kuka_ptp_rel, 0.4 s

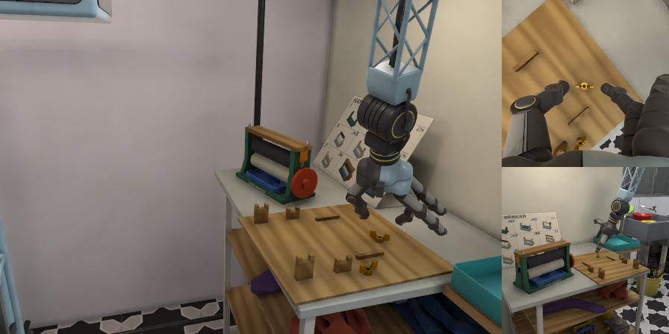R joints 6 73 15 99 -14 -10 52, 746 145 80, 31 27 -91, 75 -66 6, 58, tips 0 -42 176, 30 122 159, 0 39 178, -30 124 157. Torso joints 866. Camera 203 -541 471, 28 90 -33, 96 -29 3

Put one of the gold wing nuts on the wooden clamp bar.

PTP_REL {A1 -0.08, A2 0.89, A3 -0.12, A4 -0.73, A5 0.13, A6 -0.18, A7 -0.05}
GRIP(57.8)
